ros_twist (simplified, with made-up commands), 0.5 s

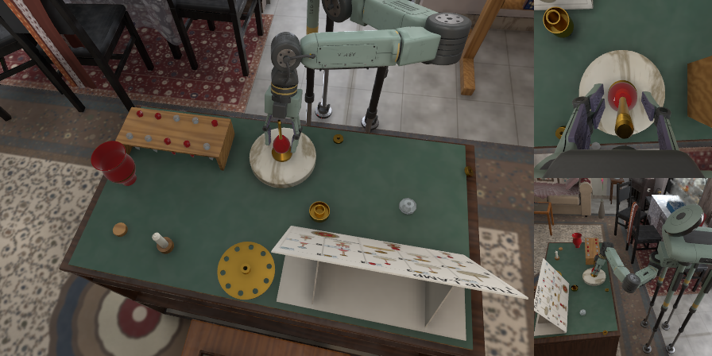R 692 -35 98, 35 3 -94, 12 -99 1, 61. Base. Camera 1199 203 920, -41 -25 -88, -37 93 -9

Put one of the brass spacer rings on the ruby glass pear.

twist: {linear: {x: -0.069, y: 0.027, z: 0.071}, angular: {x: -0.02, y: 0.11, z: 0.02}}
gripper: {position: 0.050}
cmd_vel: {linear: {x: 0.000, y: 0.000}, angular: {z: 0.000}}
